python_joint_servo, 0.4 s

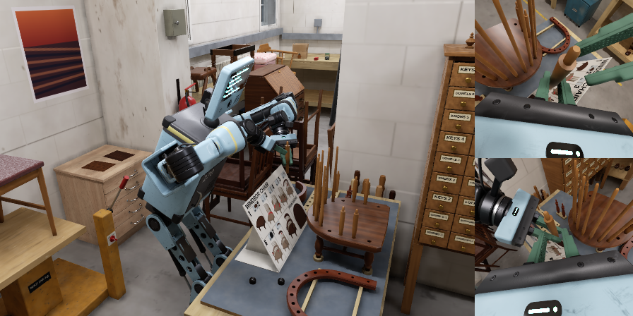R joints 151 46 -94 127 -90 45 41, 445 -31 1188, 48 67 -57, 81 -59 -1, 30. L joints 142 37 -94 123 -96 47 40, 466 -3 1128, 43 -63 -65, -83 -56 -1, 16. Torso joints 406. Base. Camera 890 -1379 1755, -40 83 -39, 91 42 -2
right.servo_j([2.643, 0.796, -1.647, 2.220, -1.569, 0.777, 0.708])
right.gripper.move(0.030)
left.servo_j([2.486, 0.652, -1.647, 2.140, -1.677, 0.820, 0.697])
left.gripper.move(0.016)
torso.move(0.406)
base.move(0.000, 0.000, 0.000)

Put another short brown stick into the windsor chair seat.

right.servo_j([2.636, 0.760, -1.651, 2.197, -1.593, 0.776, 0.723])
left.servo_j([2.485, 0.656, -1.648, 2.141, -1.677, 0.820, 0.693])
left.gripper.move(0.000)
